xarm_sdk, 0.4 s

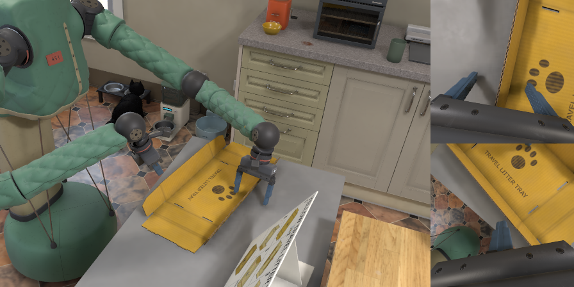R 701 -229 90, 24 35 -91, 83 -56 0, 0. L 981 -113 18, -1 -31 -95, -99 12 -3, 99. Camera 1305 -1240 1010, -31 76 -57, 91 42 6
right.set_servo_cartesian([700.8, -229.5, 90.5, 179.8, -24.8, 56.0])
right.set_gripper_position(0)
left.set_servo_cartesian([981.4, -113.3, 18.4, -178.4, -18.1, -97.4])
left.set_gripper_position(765)

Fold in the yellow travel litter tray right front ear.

right.set_servo_cartesian([675.6, -299.4, 54.9, 180.0, -25.0, 41.0])
left.set_servo_cartesian([980.1, -113.9, 6.3, -176.8, -18.1, -97.6])
left.set_gripper_position(773)
